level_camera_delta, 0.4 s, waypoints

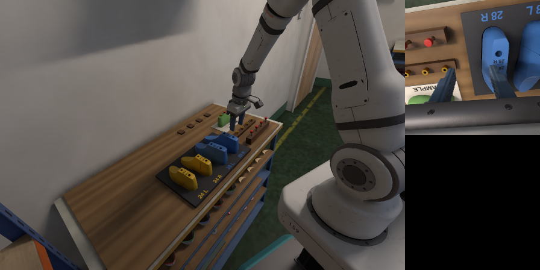R 117 455 690, -8 99 7, -70 0 -72, 51. Base. Camera 589, -5 58 81, 100 8 0

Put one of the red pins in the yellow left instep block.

R574528528493495491500 B500500500
